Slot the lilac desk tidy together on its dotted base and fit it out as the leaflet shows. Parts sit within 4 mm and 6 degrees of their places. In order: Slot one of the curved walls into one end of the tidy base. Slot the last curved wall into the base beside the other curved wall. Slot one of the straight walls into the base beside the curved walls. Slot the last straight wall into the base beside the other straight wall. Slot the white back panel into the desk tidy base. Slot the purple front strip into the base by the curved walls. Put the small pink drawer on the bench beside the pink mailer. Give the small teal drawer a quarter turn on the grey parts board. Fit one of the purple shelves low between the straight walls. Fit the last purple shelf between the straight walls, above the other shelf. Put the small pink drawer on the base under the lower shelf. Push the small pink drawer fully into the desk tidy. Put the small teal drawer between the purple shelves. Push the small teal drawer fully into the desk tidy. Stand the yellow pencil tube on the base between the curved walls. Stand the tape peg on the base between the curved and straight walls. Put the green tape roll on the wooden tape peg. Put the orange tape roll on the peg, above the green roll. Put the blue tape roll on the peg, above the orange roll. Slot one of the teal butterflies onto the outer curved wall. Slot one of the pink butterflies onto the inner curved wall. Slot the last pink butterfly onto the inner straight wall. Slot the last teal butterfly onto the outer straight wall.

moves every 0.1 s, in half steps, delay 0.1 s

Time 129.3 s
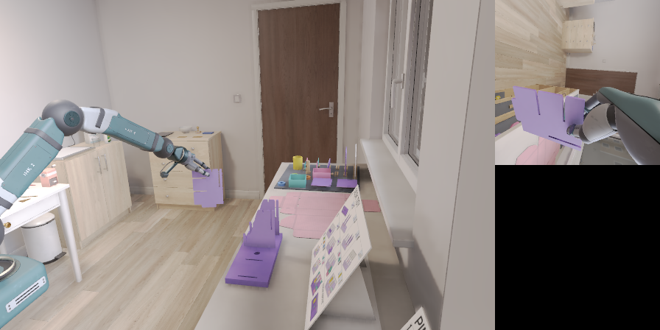C516 R453599579573567514486495599000t516540624i521554625m505553626e375525478

B496500499
hold
B499500500
B498500500
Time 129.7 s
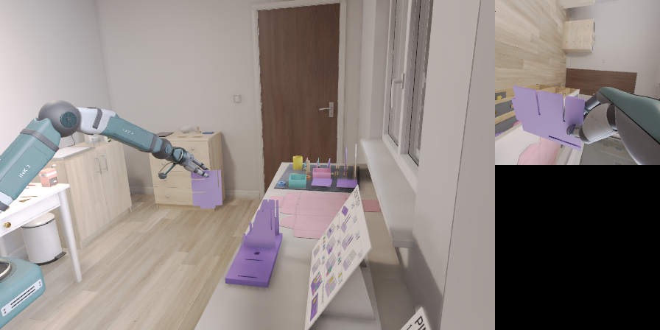C516 R452599577573567514486495599000t516540624i521554625m505553626e374525476

B497500500
B496500500
B495500500
B494500500
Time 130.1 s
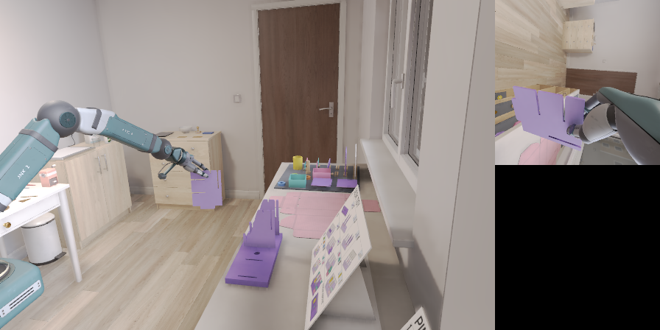C516 R452599575573567514486495599000t516540624i521554625m505553626e374525475

B494500500
B493500500
B492500501
B492500501
